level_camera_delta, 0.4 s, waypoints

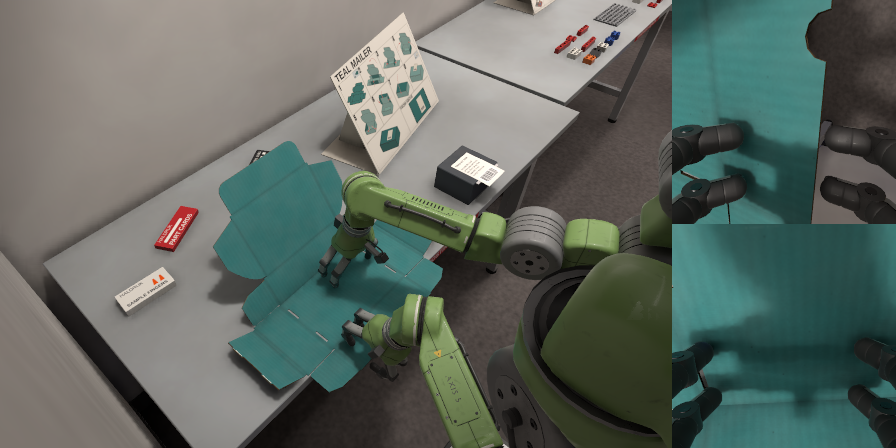R 3 873 687, -14 98 13, -69 -1 -72, 94, tips 18 -55 146, 18 55 146, -18 54 146, -18 -54 147. L 40 900 485, -33 90 29, 67 44 -60, 48, tips 19 32 131, 18 -32 131, -18 -32 131, -18 32 131. Base. Camera 893, -2 73 68, 100 2 0

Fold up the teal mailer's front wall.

R501510500500500500485t500503501i500497502m500500501r500500500 L485480515500504500499i500500500m500500500r500501501 B500500500
